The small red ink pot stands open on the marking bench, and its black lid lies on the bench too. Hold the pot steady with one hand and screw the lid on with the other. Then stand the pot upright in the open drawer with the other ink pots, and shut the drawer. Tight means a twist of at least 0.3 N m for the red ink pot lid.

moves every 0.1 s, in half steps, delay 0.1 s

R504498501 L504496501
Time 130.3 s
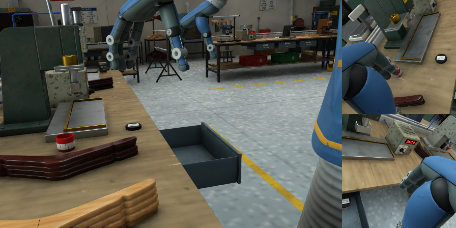C517 R522529581500600500414500550153t526483696i537667699m507668700r478668694e630386548 L488522456500600500586500449153t527517696i537333698m507332700r478331694e587377448

Ri499500500m500497500
Ri496500500m500469498r500484502
Ri493500499m501430477r500434490
Ri491500499m503415440r502407454
Rm503439433r504421417
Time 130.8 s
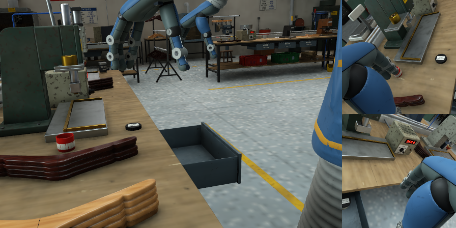C517 R522529581500600500414500551131t526483696i531666698m507613687r478622691e630386548 L488522456500600500586500449153t526517696i537333698m507332700r478331694e587377448

Rm503474453r504464427
hold
Rm500498490r500500489
Rm500500493r500500497
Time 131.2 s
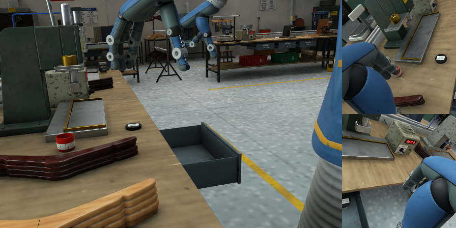C517 R522529581500600500414500551110t526482696i527667697m511570625r482564608e630386548 L488522456500600500586500450153t526517696i537333698m507332700r478331694e587377448

hold
Li499500500m500504500
Rm500500499 Li496500500m500530496r500520502
Li493500499m501575472r500562490
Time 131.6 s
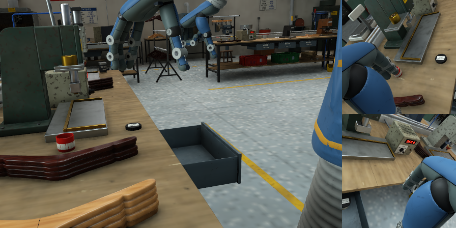C517 R522529581500600500414500550110t526482696i527667697m511570620r482564607e630386548 L488522456500600500586500450153t527517696i536333698m507342699r478336694e587377448

Li492500499m503587435r502596449
Li494500499m503560430r504579422
Lm503522452r503537432
Lm501504482
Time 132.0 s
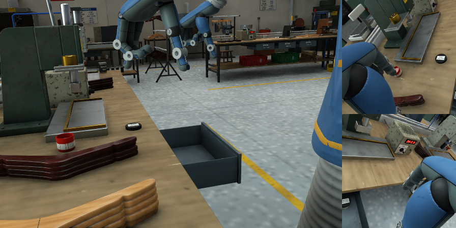C517 R522529581500600500414500550110t526482696i527667697m511570620r482564607e630386548 L488522456500600500586500450110t527518696i527334697m510430626r481436621e587377448

Lm500500494r501502489
Lm500500498r500499493
hold
R502498501499500502500t500504501i500489502 L499498502t500496501i499512502
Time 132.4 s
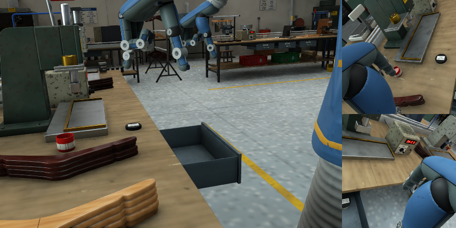C517 R522529581500600500414500550110t526482696i527667697m511570620r482564607e630386548 L488522456500600500586500450110t527518696i527334697m511430620r482436608e587377448

R496504499496506505500t500511502i500481502 L486506506500494500500t500488502i499520503
R490514499493512510500i500483501 L465516513500488500500i500518502
R480528496489520518500t500514500i500487500 L439530524500480500500t500486500i500513500
R474536495487526523500t500511500i500487500 L420538531499474502500t500489500i500510500
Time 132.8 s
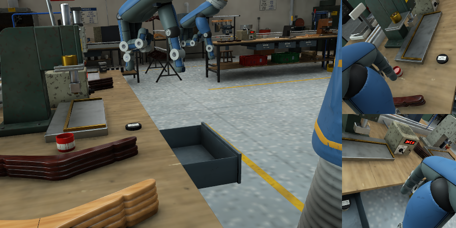C517 R521530581497600498416499553090t526493698i527647700m511570620r482564607e627388543 L484524457501600500588500453088t527506698i526354700m511430620r481435606e582379450

R476532495488524521500t500510499i500487500e438552403 L428536527499476502500t500489500i500511500
R482522497491518516500t500512500i500487500e456540444 L446526522499482502500t500488500i500512500
R490512499494514513500t500512500i500494500e472524488 L465514515501488504500t500489500i500510500
R495510503497510510500t500512500i500495500e478518504 L473508515501490504500t500490500i500504500
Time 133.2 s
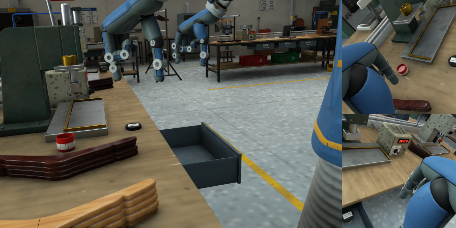C517 R516536580485599491423494564064t527510698i527630700m511570620r482564607e620394530 L472530461502600500593498464063t527489698i526369700m511430620r481435606e575384455

R494510500497510510500t500511500e478516512 L475508514501490504500t500490500i500503500
R492512500495510509500t500502500i500495500m500500499r500500499e479518515 L471510513499490504500t500499500i500504500m500500499
R490514499495512509500t500501500i500499500m500501500r500501500e479518517 L469514512499490502500t499500500i500501500m500500499
R484522497492516514500t500503500i500496500m500500499r500500499e472524519 L451522519499484502500t499500500i500501500m499500500
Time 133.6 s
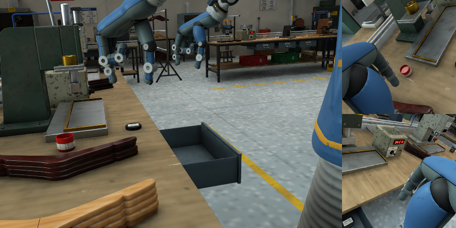C517 R514538580480597490427492568055t527518698i527627700m511570619r482565606e618395531 L468533463501600500595499470056t527483698i526373700m511430619r481435606e571387458

R478532498488522519500t500515499i501487499m500500496r500500497e462534522 L430532526499478502500t500487499i501511499m500500498r500500497
R472540496485528525500t500502500i500499500m500499500r500499500e454542524 L413540533499472502500t500498500i500499500m500500501r501500500
R470542497485530525500t499499500i499505500m500500502r500500501e452546524 L407544536499470502500t500498500r500500501e424564526
R470542496485530525500t500495500r500500502e452546524 L409540534501470504500e435574552
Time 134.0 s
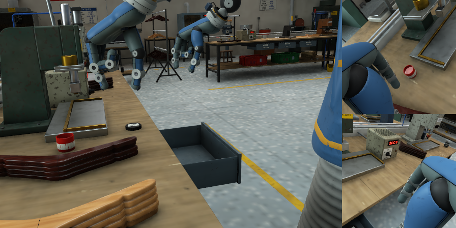C517 R510543579469594487436490576044t527525698i527621699m511570618r482564605e613400534 L457538466502600500598498480048t526477698i527376700m511430619r482435605e562393459

R472538496486528525500e454548524 L413536533501472504500e454594595
R474536495486526525500e454548530 L415532534500474506500e468614626
R473540494485528525500e453554541 L410536537498472506500
R471544494482530526500e451560555 L405544539498470506500
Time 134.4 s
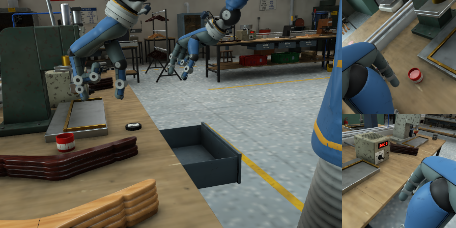C517 R504549578455588485450489586050t527522698i526627699m511570620r482564606e607406537 L443545471502600501600498496051t526478698i526372700m510430620r481435607e557409477

R467548493482532528500e449568569 L401554540498468506500e465668613
R465550490482532528500e449574577 L402560543498468506500e456660581
R463550489483532529500e448582585 L407566540498468506500e450650552
R465550490482532528500e449590589 L412570537498468506500e446646535
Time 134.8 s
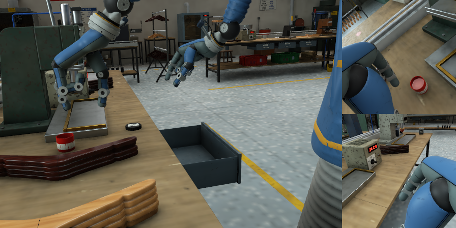C517 R497556576440579487468491594051t527522698i526627699m511570620r482564606e600415547 L427554477503600501599497513051t526478698i526372700m510430620r481435607e551433491

R469548491482530528500e453596591 L425572530498472508500e450640523
R471544492482526526500e460596588 L436570525498476508500e458636517
R475536493485522523500e468588576 L453562520498480508500
R481526494489518518500e474576561 L467548513500484506500
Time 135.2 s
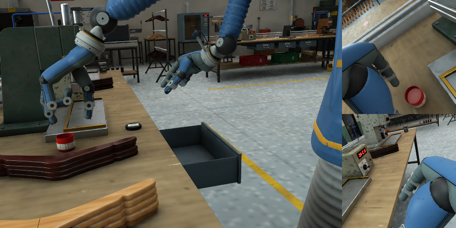C517 R490564575426567492487497599051t527522698i526627699m511570620r482564606e594428559 L414567482503600500595497530051t526478698i526372700m510430620r481435607e544452494

R488514497 L481530509
R496504499496506507500
hold
L502496499499500504500
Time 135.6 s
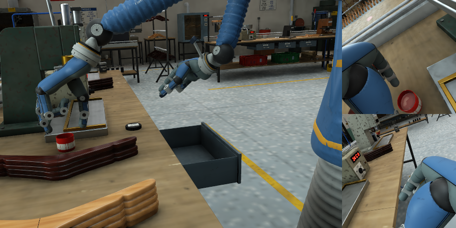C517 R488566575423563494492500600051t527522698i526627699m511570620r482564606e592433563 L411572483501600500594499534051t526478698i526372700m510430620r481435607e543458495

hold
hold
hold
hold
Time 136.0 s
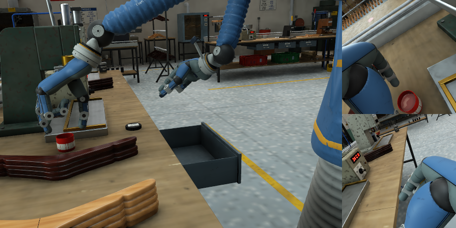C517 R488566575423563494492500600051t527522698i526627699m511570620r482564606e592433563 L411572483500600500594500534051t526478698i526372700m510430620r481435607e543459496

R504496501 L504492499
R506494502 L506490500
hold
hold
hold
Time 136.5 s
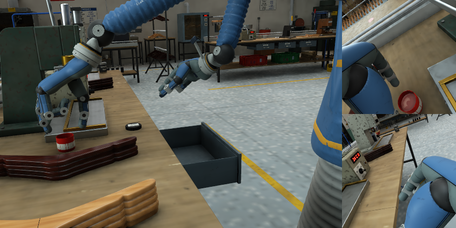C517 R488566575423563494492500600051t527522698i526627699m511570620r482564606e592433564 L411571483500600500594500534051t526478698i526372700m510430620r481435607e544458496

L502494499
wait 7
L501506502
L499516504502500501500t500499500
L496532505t500495500i500504500m500500499r500500499
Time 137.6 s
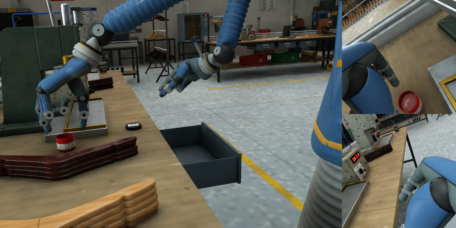C517 R488566575423563494492500600051t527522698i526627699m511570620r482564606e592433564 L411572483500600500594500534051t526478698i526372700m510430620r481435607e543459496

L496542505t500498500i500503500r501500500
L499544504t500494500i500506500m500500498r500500499
L502540501t500501500i500500499m500500501r500500501
L502528499t500501500i500499500m500500501
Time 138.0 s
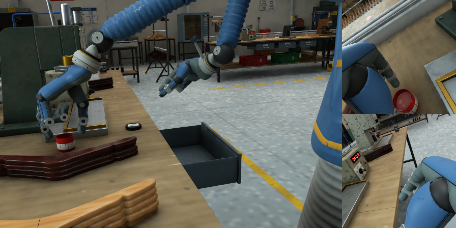C517 R488566575423563494492500600051t527522698i526627699m511570620r482564606e592433564 L410579483501600500594499534045t526474698i527376700m511430618r482435606e541464495

L502520499
hold
L502502501
hold
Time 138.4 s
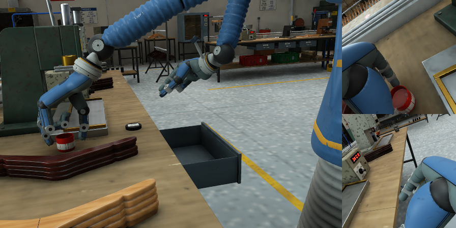C517 R488566575423563494492500600051t527522698i526627699m511570620r482564606e592433564 L410583483500600500594500534048t526476698i527374700m511430620r482435607e541466495

Lt500494500i500504500
Lt500493500i500505500
Li500505500
Lt500495500i500505500
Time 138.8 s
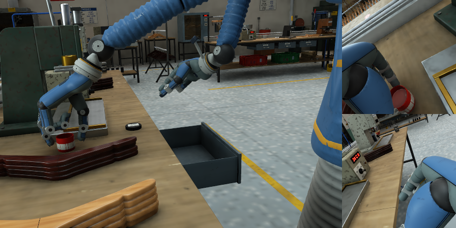C517 R488566575423563494492500600051t527522698i526627699m511570620r482564606e592433564 L410583484500600500594500534041t526471698i527378700m511430620r482435607e541466495

Lt500495500i500505500
Lt500495500i500505500
Lt500494500i500505500
Lt500493500i500506500
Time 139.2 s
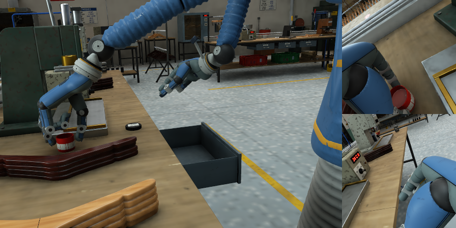C517 R488566575423563494492500600051t527522698i526627699m511570620r482564606e592433564 L410583484500600500594500534031t527464698i527383700m511430620r482435607e541466495

Lt500494500i500506500
Lt500496499i500504499r500500499
Lt501491498i501509498m500500496r500500496
Lt501486497i502515497m500501495r500500495
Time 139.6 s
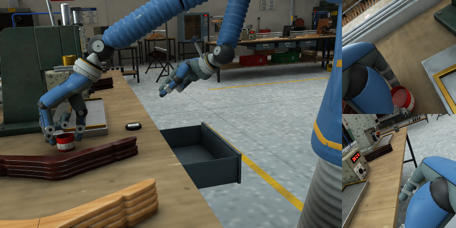C517 R488566575423563494492500600051t527522698i526627699m511570620r482564606e592433564 L410583484500600500594500534029t526462698i527385700m511430620r482435607e541466495

Lt501485497i502515497m500501495r500500495
Lt501484497i502516497m500500495r500500495
Lm500500495r500500495
Lm500500495r500499495
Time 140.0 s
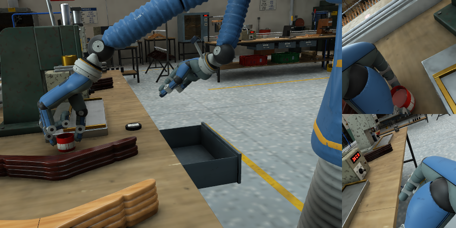C517 R488566575423563494492500600051t527522698i526627699m511570620r482564606e592433564 L410583484500600500594500534027t527461698i527386700m511430612r482435599e541466495

Lm500500495r500499496
Lm500500495r500499496
Lm500500495r500499496
Lm500499496r500499496
